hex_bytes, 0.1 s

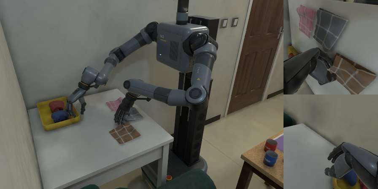R -341 591 932, 5 99 -9, -83 -1 -55, 26, tips 17 25 123, 25 68 125, 6 68 125, -14 68 121. L -104 653 939, -26 66 -70, 44 -57 -70, 26, tips 17 -26 123, 25 -68 125, 6 -68 125, -14 -68 121. Base. Camera 1477, 0 46 89, 100 0 0

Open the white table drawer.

800800800800800800B988008008008008008008008008008008008007CC7F67A68368047F1BB9800800800800800800800800800800800800800800800
